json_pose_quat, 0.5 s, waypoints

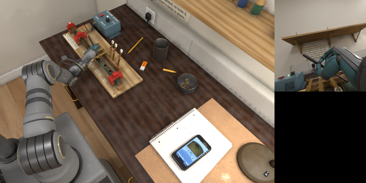R 461 474 107, 70 69 -18, 64 -51 57, 0, tips 15 30 91, 16 44 92, 6 37 53. Base. Camera 157 -303 884, 33 45 -83, 80 -60 0
{"arm": {"position": [0.461, 0.474, 0.107], "rotation": [0.050, -0.590, -0.491, -0.639], "gripper": 0.000, "thumb": [0.015, 0.030, 0.091], "index": [0.016, 0.044, 0.092], "middle": [0.006, 0.037, 0.053]}, "base": [0.000, 0.000, 0.000]}

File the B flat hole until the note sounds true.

{"arm": {"position": [0.461, 0.475, 0.122], "rotation": [-0.023, -0.616, -0.423, -0.664], "thumb": [0.017, 0.045, 0.082], "index": [0.020, 0.030, 0.081]}}
